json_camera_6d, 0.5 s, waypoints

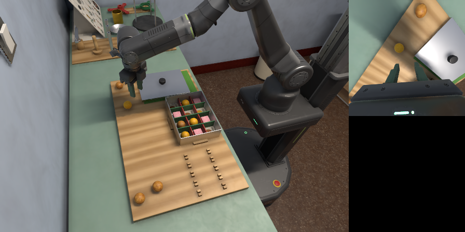R -154 -104 898, -2 64 77, 48 -67 57, 41. Base. Camera 749, 3 -64 -77
{"arm": {"position": [-0.154, -0.104, 0.898], "rotation": [-0.879, -0.380, 0.289, 0.476, -0.668, 0.572], "gripper": 0.041}, "base": [0.000, 0.000, 0.000]}

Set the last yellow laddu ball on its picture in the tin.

{"arm": {"position": [-0.197, -0.088, 0.914], "rotation": [-0.876, -0.386, 0.288, 0.481, -0.664, 0.573], "gripper": 0.041}, "base": [0.000, 0.000, 0.000]}
